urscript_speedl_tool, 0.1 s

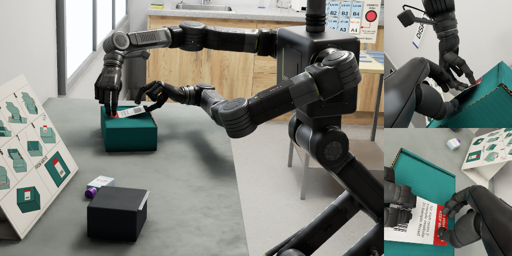R -229 548 1877, 0 100 0, -10 0 -100, 24, tips 15 28 124, 23 67 125, 6 66 125, -10 40 66, -21 40 60. L -140 534 1903, -72 53 -44, 53 84 13, 19, tips 16 -28 124, 23 -62 125, 7 -62 125, -10 -40 66, -22 -40 59. Base. Camera 1490, 1 30 95, 100 -4 0

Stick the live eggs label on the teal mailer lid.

speedl(in_tool([0.005, -0.002, 0.004, 0.00, 0.00, 0.00]), a=5) # right
rq_move(183) # right
set_thumb([-0.003, -0.014, 0.007]) # right
set_index([0.000, 0.000, 0.000]) # right
set_middle([0.000, 0.000, 0.000]) # right
set_ring([0.000, 0.000, 0.000]) # right
set_little([0.000, 0.000, 0.000]) # right
speedl(in_tool([-0.054, 0.018, -0.031, -0.27, 0.19, 0.02]), a=5) # left
rq_move(207) # left
set_thumb([0.000, 0.000, 0.000]) # left
set_index([0.000, 0.000, 0.000]) # left
set_middle([0.000, 0.000, 0.000]) # left
set_ring([0.000, 0.000, 0.000]) # left
set_little([0.000, 0.000, 0.000]) # left
set_base([0.000, 0.000, 0.00])
